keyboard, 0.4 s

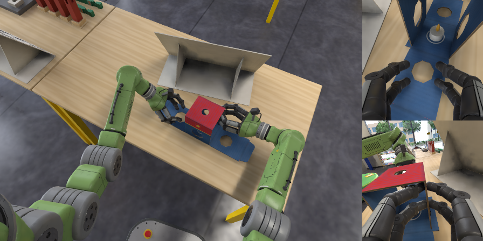R 150 750 422, -84 19 52, 54 13 83, 0, tips 19 -1 143, 18 12 144, -18 16 143, -18 3 141. L -10 821 464, 65 74 -15, -22 0 -98, 46, tips 18 31 146, 18 -31 147, -18 -31 147, -18 31 147. Base. Camera 851, 1 89 46, 100 -1 0

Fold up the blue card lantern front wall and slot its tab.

R> f9 s1 L> x1
